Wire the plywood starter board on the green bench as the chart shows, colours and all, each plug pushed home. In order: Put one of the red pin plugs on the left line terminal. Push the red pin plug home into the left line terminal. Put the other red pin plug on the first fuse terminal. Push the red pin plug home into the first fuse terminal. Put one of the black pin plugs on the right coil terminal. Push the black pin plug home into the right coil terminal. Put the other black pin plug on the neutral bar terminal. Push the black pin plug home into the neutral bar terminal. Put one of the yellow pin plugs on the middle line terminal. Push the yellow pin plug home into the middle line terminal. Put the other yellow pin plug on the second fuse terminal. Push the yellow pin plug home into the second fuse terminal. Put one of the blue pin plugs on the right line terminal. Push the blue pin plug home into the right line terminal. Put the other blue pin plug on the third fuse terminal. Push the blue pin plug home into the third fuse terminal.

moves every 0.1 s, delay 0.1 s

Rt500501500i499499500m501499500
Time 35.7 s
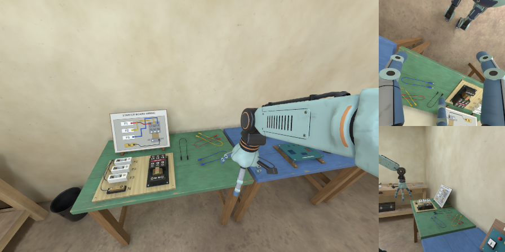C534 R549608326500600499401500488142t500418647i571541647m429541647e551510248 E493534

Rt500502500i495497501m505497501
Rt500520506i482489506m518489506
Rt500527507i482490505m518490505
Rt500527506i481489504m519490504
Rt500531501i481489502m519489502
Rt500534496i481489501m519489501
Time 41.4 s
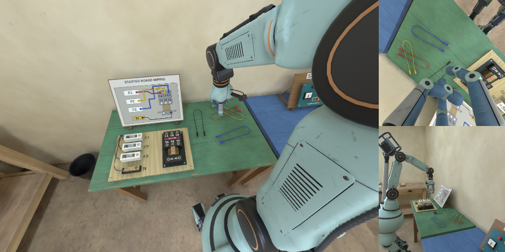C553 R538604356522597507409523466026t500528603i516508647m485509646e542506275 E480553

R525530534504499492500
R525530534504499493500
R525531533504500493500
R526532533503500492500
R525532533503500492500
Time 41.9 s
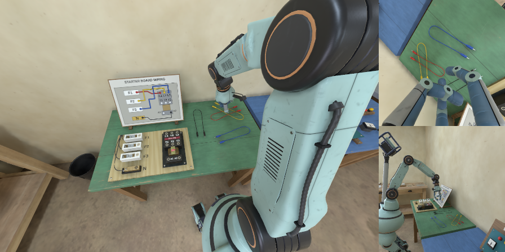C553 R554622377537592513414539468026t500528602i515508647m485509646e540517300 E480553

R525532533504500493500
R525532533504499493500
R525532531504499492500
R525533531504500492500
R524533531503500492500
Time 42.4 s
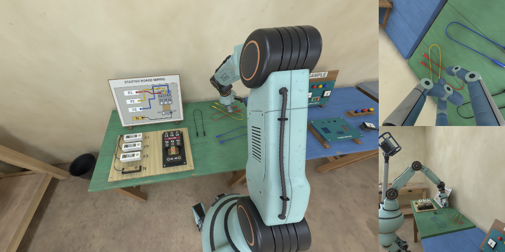C553 R568640395549585518420552470026t500528602i515508647m485509646e541532319 E480553

R524534531503500492500
R525535531504499492500
R524534529505499491500
R522532525505499490500
R518528521504500491500
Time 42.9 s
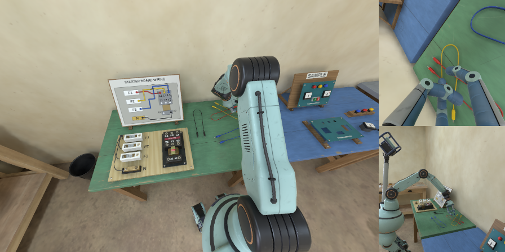C553 R580656410560577522428564473026t500528602i515508647m485509646e543549332 E480553

R514523515504500492500
R511519510503499493500
R506510505502499496500
R502503501
hold
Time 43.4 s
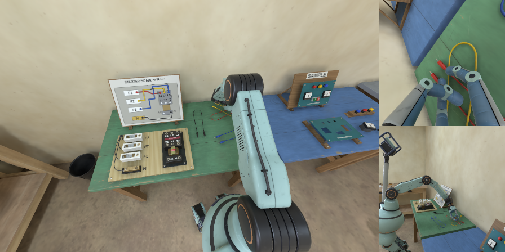C553 R587666418569567526437574476026t500528603i515508647m485509646e544564338 E480553

hold
hold
hold
R512503504
R522506508
R521509508500501500500
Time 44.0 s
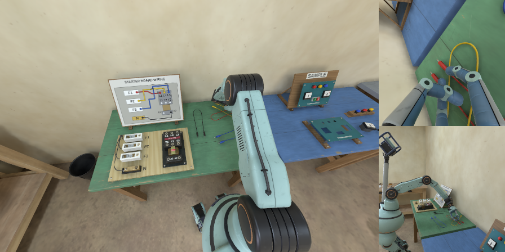C553 R589667418569567526437574476026t500528602i515508647m485509646e545565339 E480553

R513509506
R506506503
hold
hold
hold
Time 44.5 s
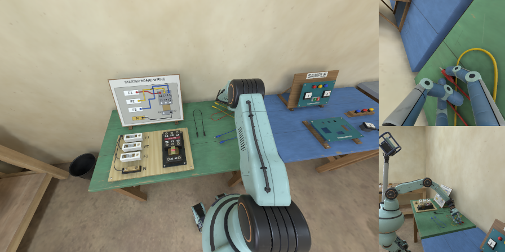C553 R595670421570567526437574477026t500528602i515508647m485509646e549569341 E480553

R500500500
hold
hold
R500502500t500500499
R500505500
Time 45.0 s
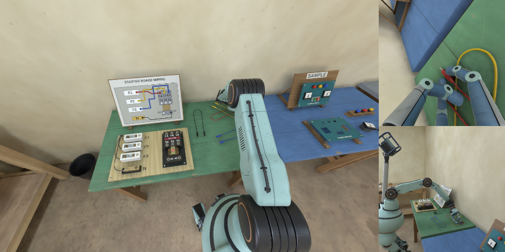C553 R595670421570567526437574477026t500528602i515508647m485509646e549569341 E480553

R500505500500499500500t500500501
R500504500t500500501
R500503500
hold
Ri500501500
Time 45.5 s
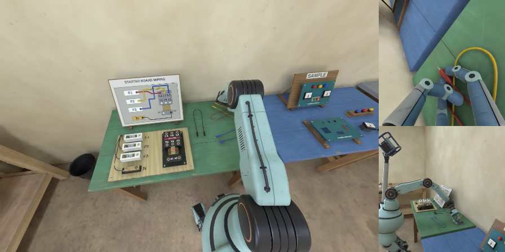C553 R595672421569567526437574476025t500528603i515507647m485508646e549571341 E480553

Rt500500499m500501501
Rm499501501
hold
Rm499502501
Rt500500501
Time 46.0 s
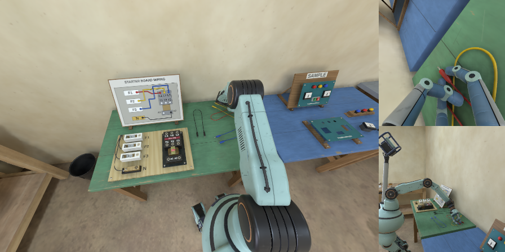C553 R595672421569567526437574476025t500528602i515507647m485508647e549571341 E480553

Rm498503501
Ri496499500
Rt500500499i493497497m499501500
Rt500500499m503498500
Ri493497497m507496497
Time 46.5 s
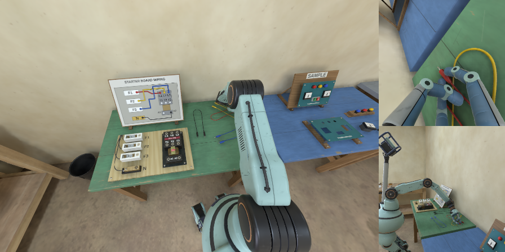C553 R595672421569567526437574476023t500528602i512506646m485508646e549571341 E480553

Rt500500501i493497496
Ri492498496
Rm505499497
Rt500499499i494501498
hold
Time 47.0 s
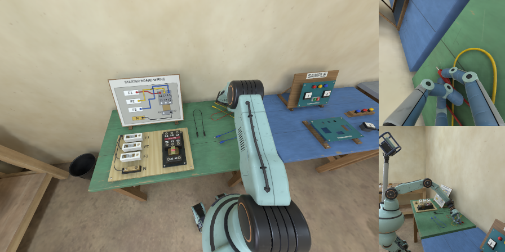C553 R595673421569567526437574476019t500528603i508503643m486507646e549571341 E480553

Ri496502499m506498497
Rt500500499m507497497
hold
hold
R500498500t500501501
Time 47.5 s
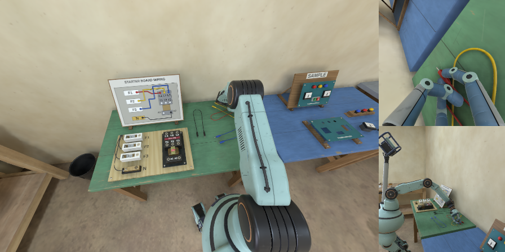C553 R595673421569567526437574476019t500528601i509503644m486507646e549571341 E480553

R500496500
R500493500
R500491500t500500498
R500488500t500499498
R500487500
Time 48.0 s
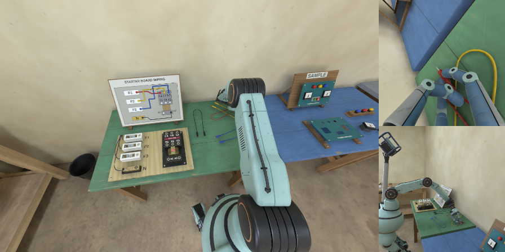C553 R595668421569567526437574476020t500528600i509503644m486507646e549568340 E480553

R500491500
hold
hold
hold
Rt500501502i489495495m510496498
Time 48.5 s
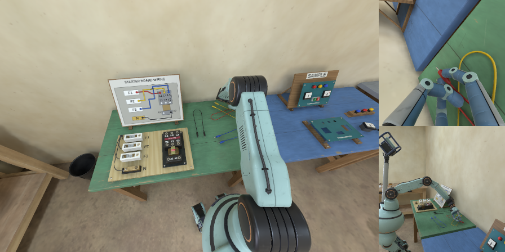C553 R595666421569567526437574476019t500528600i509503644m486507646e549566340 E480553

Ri485493489m516492490
hold
Rt500500499i486498492
Rt500499498i487504494m514496492
Ri488506496m513495493
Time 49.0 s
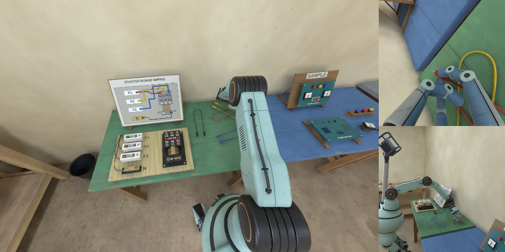C553 R595666421569567526437574476017t500528601i508496641m488504644e549566340 E480553

hold
hold
hold
R500504500
R500508500
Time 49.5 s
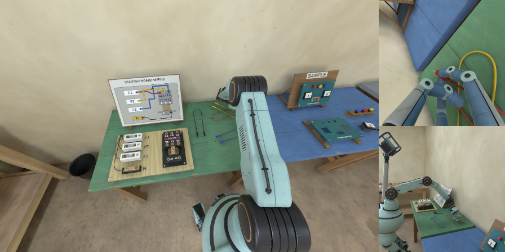C553 R595666421569567526437574476017t500528600i508497641m488505645e549566340 E480553

R500509500
R500509500
R500509500
R500508500
R500505500
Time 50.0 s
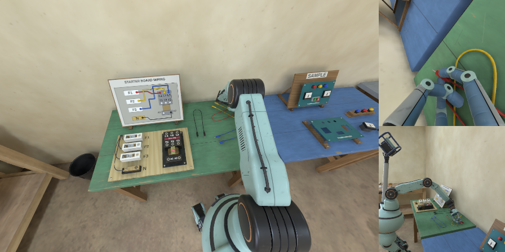C553 R595671421569567526437574476017t500527600i508497641m488505645e549570341 E480553

hold
hold
hold
Rt500501501i509505501m492504499
Rt500501502i507504499m493504499
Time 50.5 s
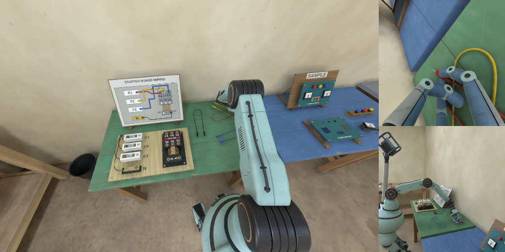C553 R595672421569567526437574476017t500528600i508497642m488505645e549571341 E480553

Ri508504499m493504499
Ri510506503m495503501
Rt500500499i504506505m501501502
Rt500499498i499505504m503500503
Ri497503503
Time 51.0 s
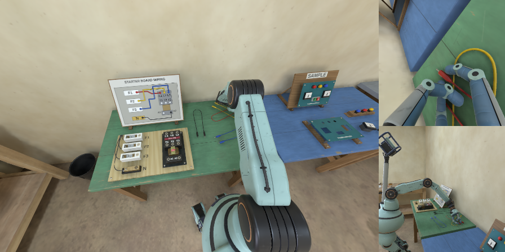C553 R595672421569567526437574476030t500528601i519506644m481509645e549571341 E480553

Ri497501501m503499501
Ri498501501m502500500
Rt500500501
hold
Rt500501502
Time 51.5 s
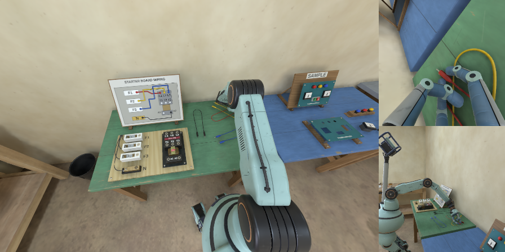C553 R595672421569567526437574476026t500528601i516508646m485509646e549570341 E480553

hold
hold
hold
hold
hold
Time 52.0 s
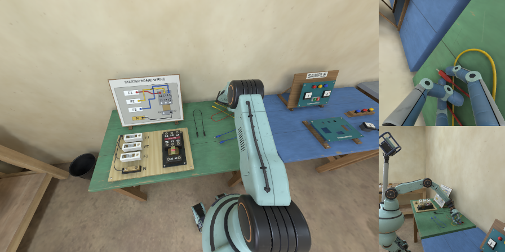C553 R595672421569567526437574476027t500529602i515508646m485509646e549570341 E480553

R499489500
R498478499500499500500
R490472494500496500500
R481475489500493500500
R478488488500492500500
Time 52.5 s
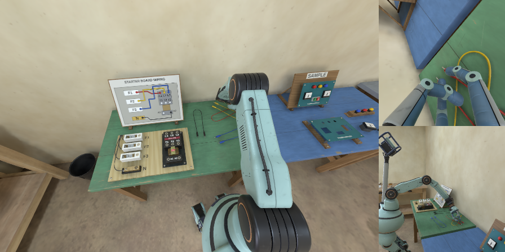C553 R592663419568567529439574474026t500529602i515508646m485509646e548563338 E480553

R481504490500492500500
R491514496500494500500
R500515500499497500500
R503510501499498500500
R501503500
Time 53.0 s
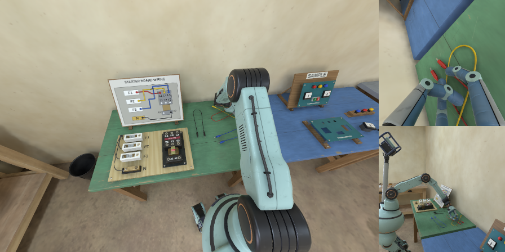C553 R586666416565567536442574467026t500528602i515508646m485509646e545558336 E480553

hold
hold
R509503506
R518506511
R519507511
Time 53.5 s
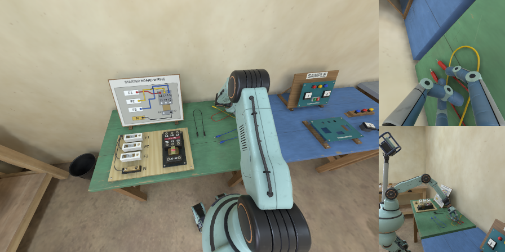C553 R589667418565567537442574466026t500529602i515508646m485509646e546559337 E480553

R515507508501499500500
R510508505
R507508504500499500500
hold
hold
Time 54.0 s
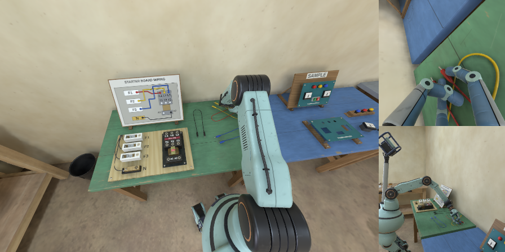C553 R595672421564567537442574466026t500529602i515508646m485509646e551565339 E480553

R499500500
hold
R500500500
hold
R500500500
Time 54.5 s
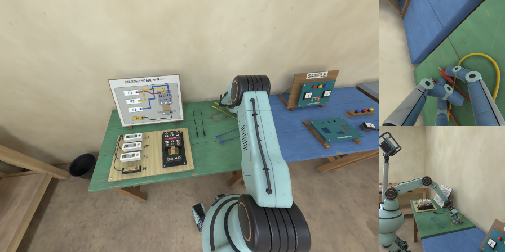C553 R595672421564567538442574466026t500529602i515508646m485509646e550565339 E480553

R500502500
R500503500
R500503500
R500502500
hold
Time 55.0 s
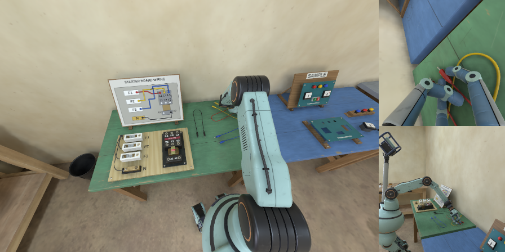C553 R595672421564567538442574466026t500529602i515508646m485508646e551566340 E480553

Rm501500501
hold
R500501500m502501501
hold
Rm501503500
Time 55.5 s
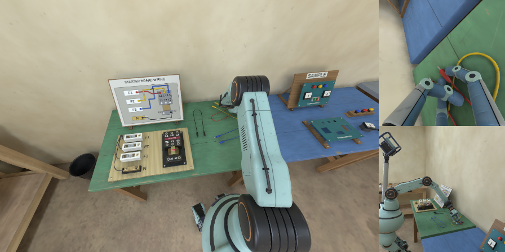C553 R595673421564567538442574466025t500529602i515508646m486508647e551566340 E480553

Rm500504499
Ri493497497m499502500
Rm502499500
Ri493497497m507496497
Ri493497496
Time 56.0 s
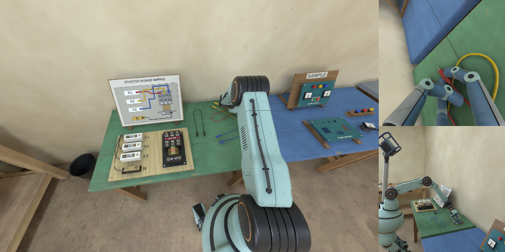C553 R595673421564567538442574466022t500529602i511505645m486507646e551566340 E480553

Ri492498496
Rm505498497
Rt500499499i493500497
Rt500499500
Ri495501498m506499497
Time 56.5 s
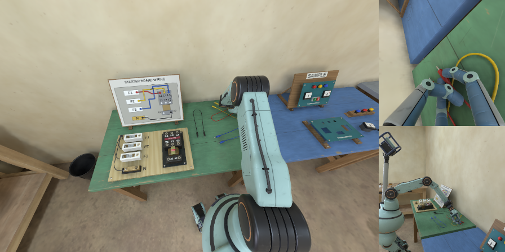C553 R595673421564567538442574466019t500528602i510504643m487506646e551566340 E480553

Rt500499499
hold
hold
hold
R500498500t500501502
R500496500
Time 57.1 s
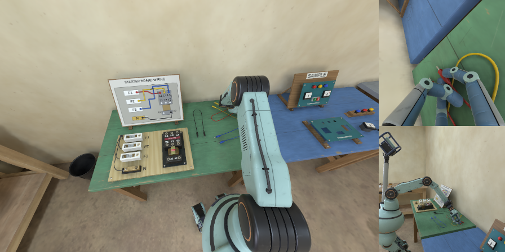C553 R595673421564567538442574466019t500527600i510504644m487506645e551566340 E480553

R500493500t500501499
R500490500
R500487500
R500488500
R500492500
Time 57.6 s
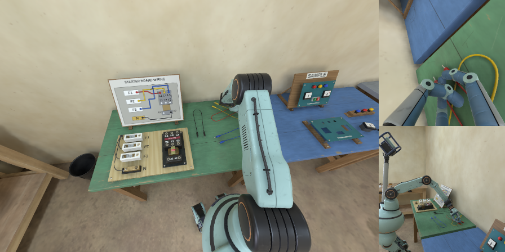C553 R595668421564567538442574466015t500528600i506505642m491505643e550563338 E480553

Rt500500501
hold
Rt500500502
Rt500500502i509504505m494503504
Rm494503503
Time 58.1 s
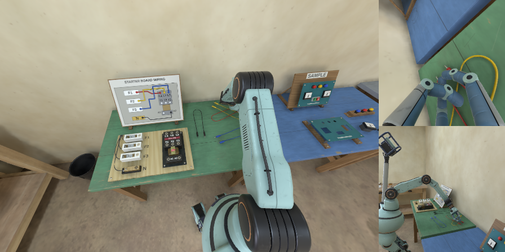C553 R595666421564567538442574466015t500528602i506505642m491505643e550561338 E480553

Rt500500499m494503503
Rt500500497
Rt500500498
hold
hold
Rt500500501
hold
Rt500500502
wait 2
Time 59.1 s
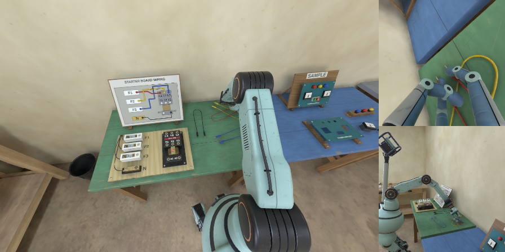C553 R595666421564567538442574466025t500528602i515509647m485508647e550561338 E480553

R500489500
R497478498
R487478492
R477486487
R478502488
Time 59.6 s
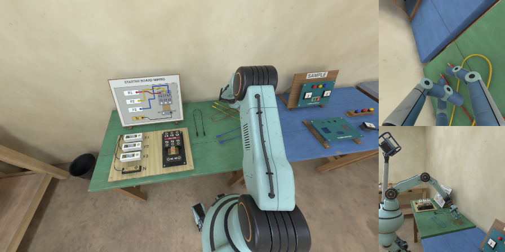C553 R590658418564567538442574466025t500528602i515509647m485508647e547553334 E480553

R485517492
R495522497
R501517500
R502510501
hold
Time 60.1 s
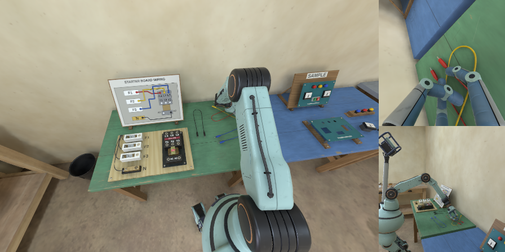C553 R587666416564567538443574466026t500528602i515509647m485508647e545557336 E480553

hold
hold
R513504505500501500500
R525509510500502500500
R523512510500502500500
R514511507500502500500
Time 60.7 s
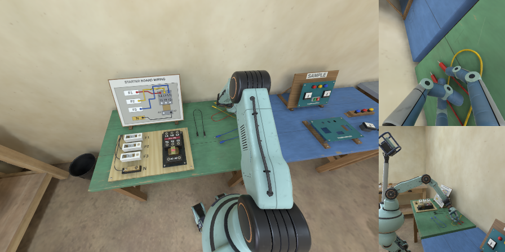C553 R592668419565567536442574467026t500528602i515509647m485508647e548561338 E480553

R507507503
hold
hold
hold
R499501501t500500499
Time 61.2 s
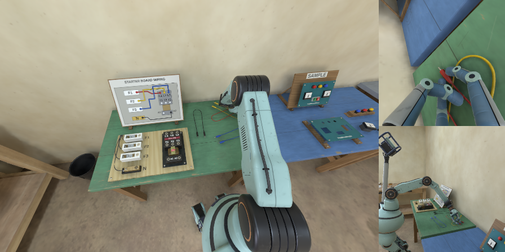C553 R596672420565567535441574468025t500528602i515509647m485508647e550566339 E480553

R499502502
R500503501t500500501
R500502500t500500501
hold
hold
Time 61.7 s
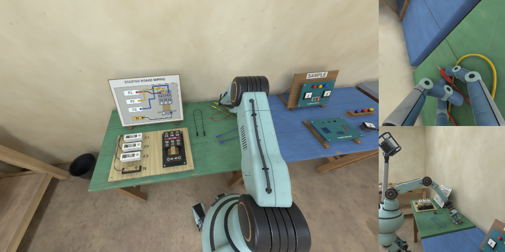C553 R596672421565567535441574468025t500528603i515508647m485508647e550566340 E480553

hold
R500501500t500500499i497499500m503498500
Ri493497497m507496497
Rt500500501
Rt500500501i493497497m507496497
Ri492498496m507497496
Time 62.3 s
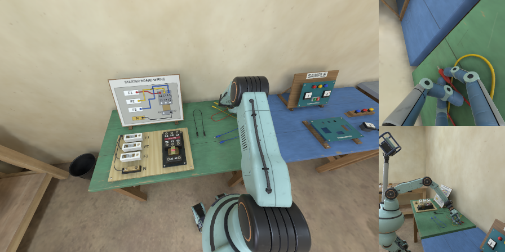C553 R596673421565567535441574468021t500528602i512506646m488506646e550566340 E480553

Rm508498496
Rt500500499i492500497m507499497
Rt500499499m507500497
hold
Rt500499499i492499497
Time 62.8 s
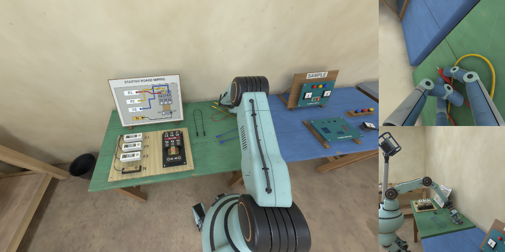C553 R596673421565567535441574468019t500528602i512505646m489504645e550567340 E480553

hold
hold
R500498500t500501501
R500496500t500501499
R500493500t500500498
